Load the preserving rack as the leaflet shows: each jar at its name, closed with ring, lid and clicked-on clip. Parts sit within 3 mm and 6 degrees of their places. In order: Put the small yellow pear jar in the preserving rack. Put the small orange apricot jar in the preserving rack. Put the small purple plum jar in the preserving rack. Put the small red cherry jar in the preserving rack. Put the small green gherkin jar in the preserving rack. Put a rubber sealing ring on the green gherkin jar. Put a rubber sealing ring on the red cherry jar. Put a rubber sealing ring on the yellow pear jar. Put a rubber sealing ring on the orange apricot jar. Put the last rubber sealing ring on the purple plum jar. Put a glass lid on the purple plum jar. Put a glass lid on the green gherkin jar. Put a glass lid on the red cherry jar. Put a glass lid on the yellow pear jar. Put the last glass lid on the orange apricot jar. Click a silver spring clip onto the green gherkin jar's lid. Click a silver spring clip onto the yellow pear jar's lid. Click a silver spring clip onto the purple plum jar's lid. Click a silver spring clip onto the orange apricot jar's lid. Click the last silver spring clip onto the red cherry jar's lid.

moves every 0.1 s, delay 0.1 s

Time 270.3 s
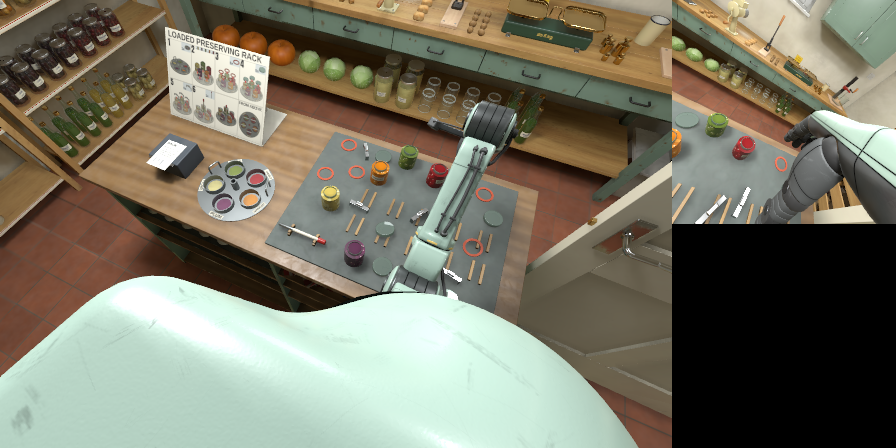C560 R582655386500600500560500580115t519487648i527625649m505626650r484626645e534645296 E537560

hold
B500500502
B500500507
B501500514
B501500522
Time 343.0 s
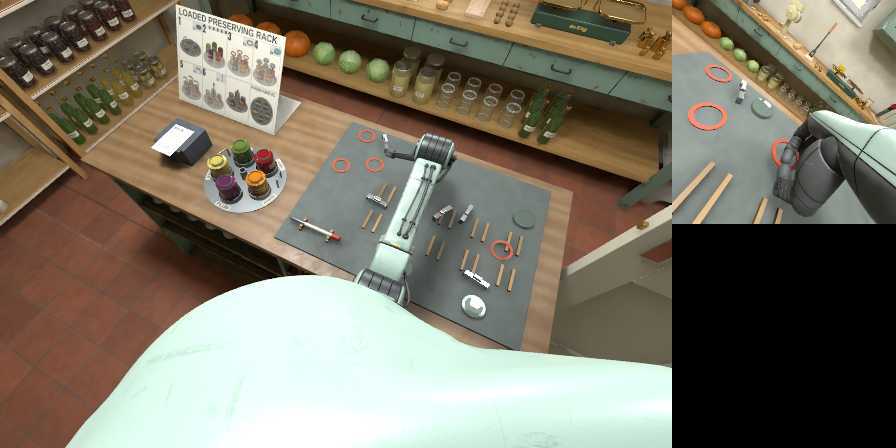C560 R561686399502600496543503590000t522545629i525566631m508553578r486551570e519648296 E483560

R447490509499490501500
R447490509499491501500
R447491509498491501500
R448491510498491501500
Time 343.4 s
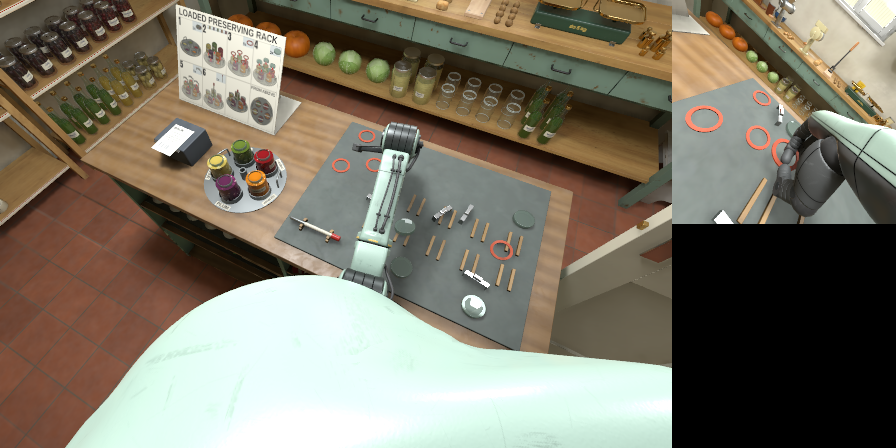C560 R538681403501600494530505595000t522545629i525566631m508553578r486551570e511649297 E483560

R448490510499491501500
R448490509499490501500
R448490509499490501500
R448490509498491501500
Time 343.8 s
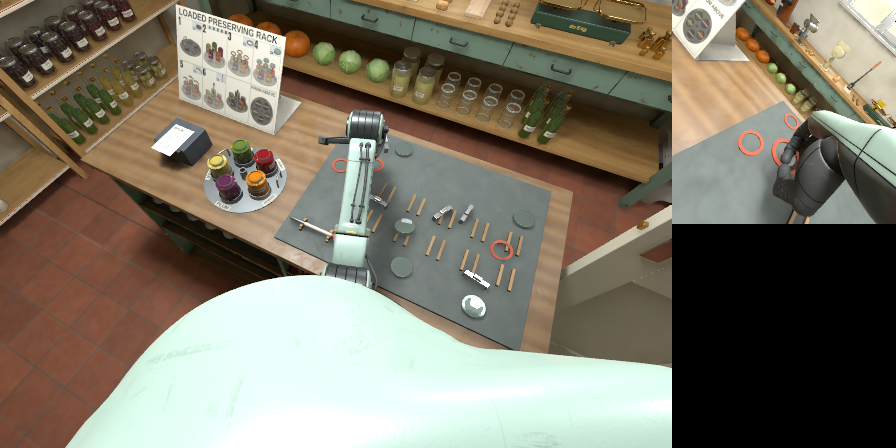C560 R515677407502600492516507599000t522545629i525566631m508553578r486551570e504648301 E483560

R448491509498491501500
R447491508499491501500
R447491509499491501500
R448492509499491501500
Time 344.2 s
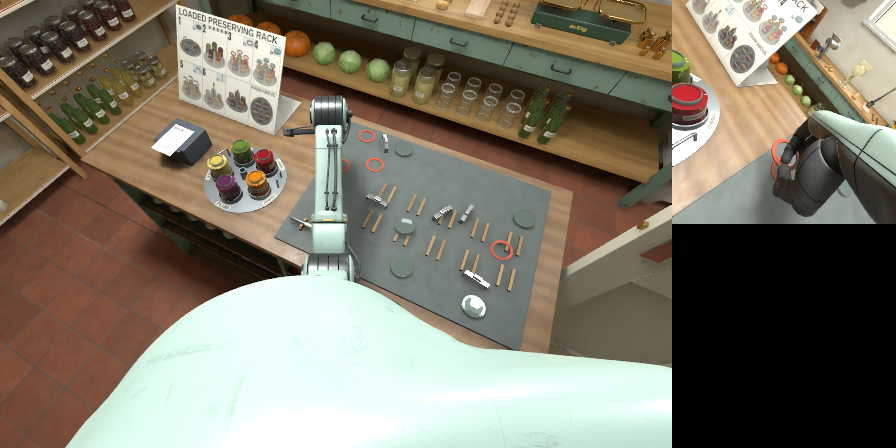C560 R492673411503599490502510600000t522545629i525566631m508553578r486551570e496645306 E483560

R448493509499490501500
R447494508499490501500
R447494509499491501500
R447495509499491501500
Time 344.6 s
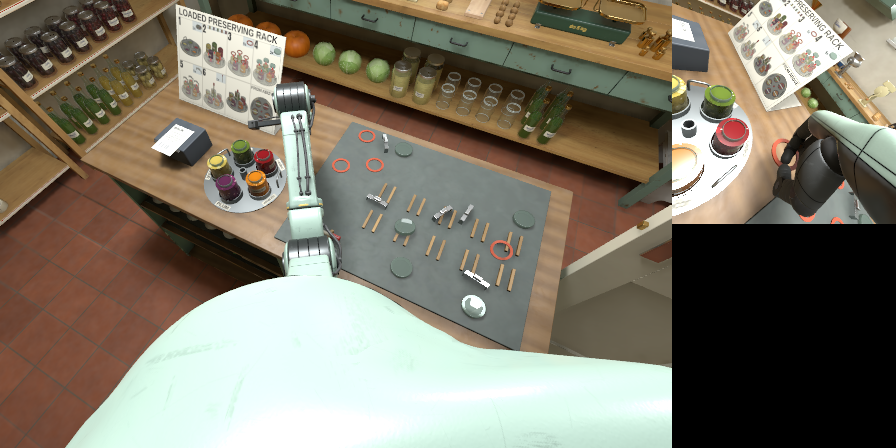C560 R468670415504599488487512598000t522545629i525566631m508553578r486551570e488640312 E483560

R447496509499491501500
R447497508499491501500
R448498508499491501500
R453500508500492501500
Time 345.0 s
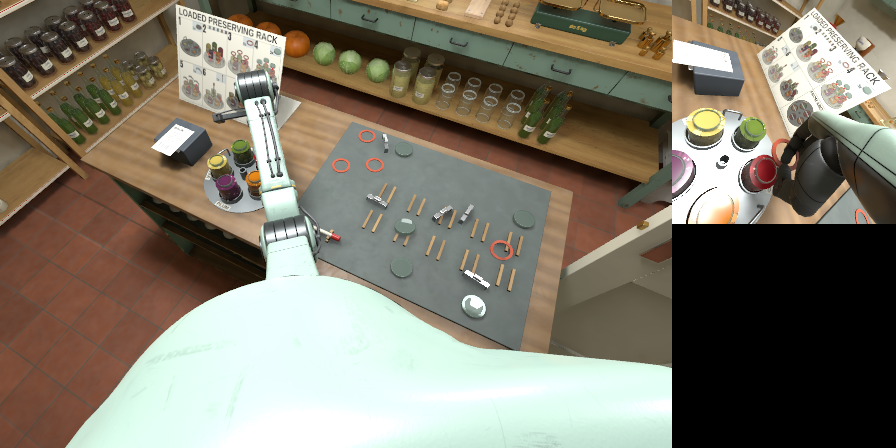C560 R445669419505599487474514595000t522545629i525566631m508553578r486551570e478633318 E483560

R460503507500493501500
R473508504500495501500
R485511503500497501500
R495508501
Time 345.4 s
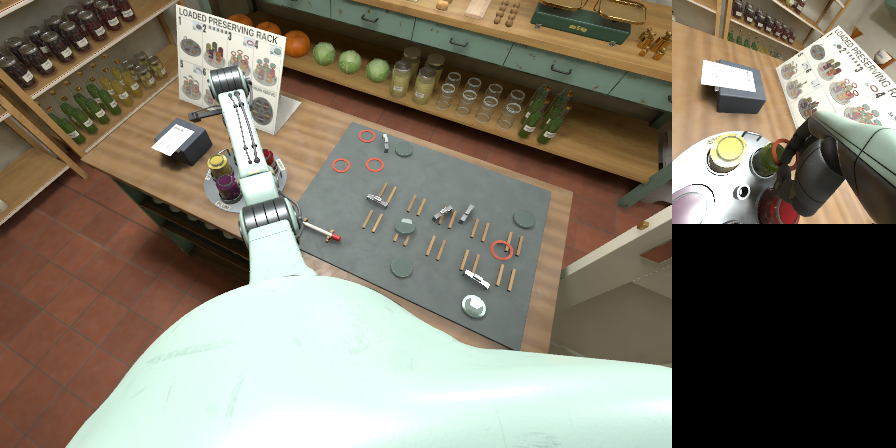C560 R430671421506599486465515592000t522545629i525566631m508553578r486551570e470625323 E483560

hold
R501500500
hold
R500501501
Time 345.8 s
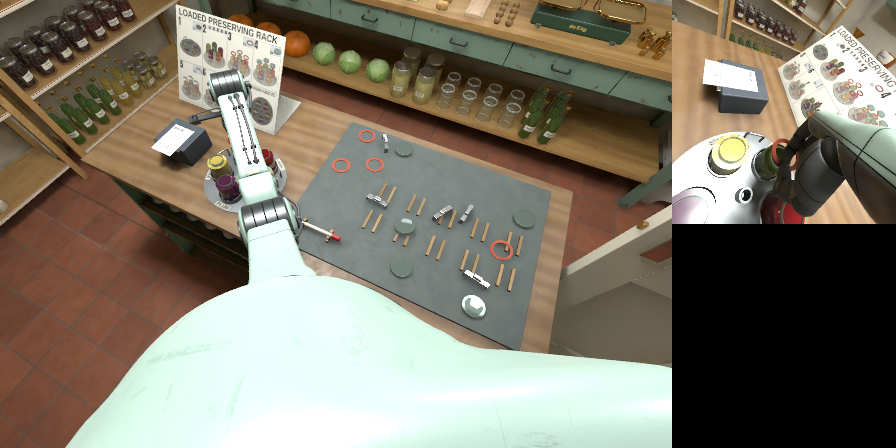C560 R429672421506599486464515592000t522545629i525566631m508553578r486551570e470625323 E483560

R500506501501500502500
R501511502501500503500
R502512501500500502500
R501509500
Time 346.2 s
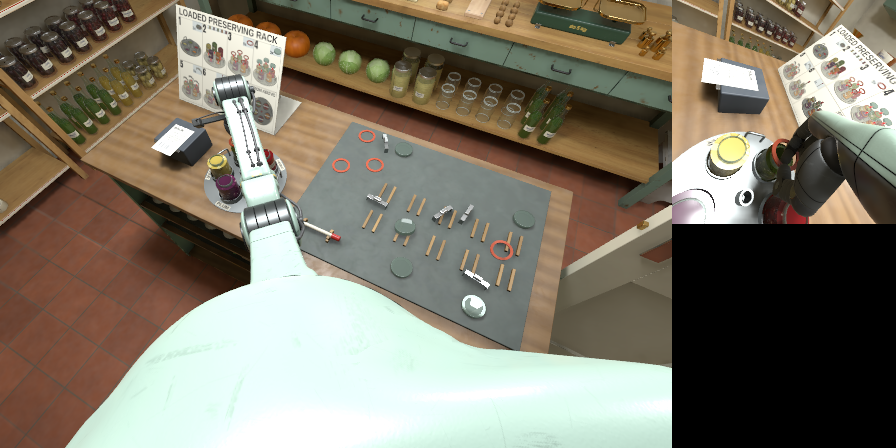C560 R429676422503599487464513592000t522545629i525566631m508553578r486551570e471626323 E483560

R500507499
R500505499t500503499i500497499
Rt500501500i500499500
Rt500499500i500501500
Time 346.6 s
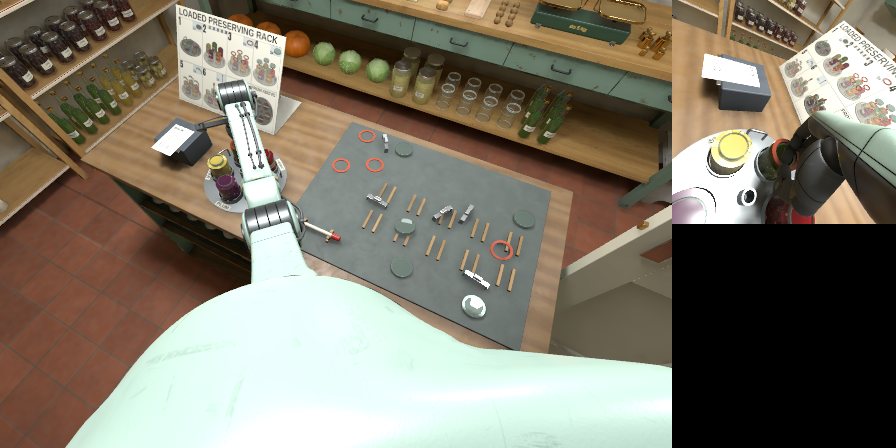C560 R429678422503599487464513592000t522545629i525565631m508553578r486551570e471626322 E483560

hold
Rt500498500i500502500
Rt500498500i500502500
Rt500496500i499504500
Rt500496500i499507500m500500503r500499503
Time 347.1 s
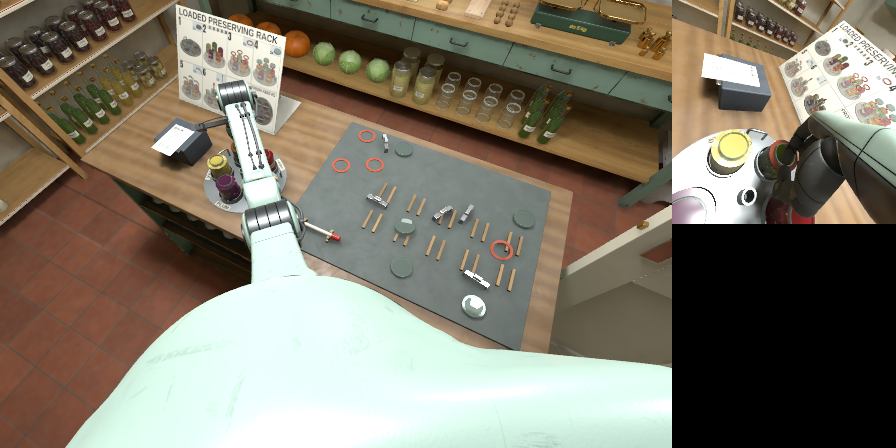C560 R429678422503599487464513592000t522543629i525567631m508553578r486551570e471626322 E483560

Ri499505500m500500507r500498506
Ri499504500m500500507r500499506
Rm500500507r500499506
R500500500m500499504r500499504
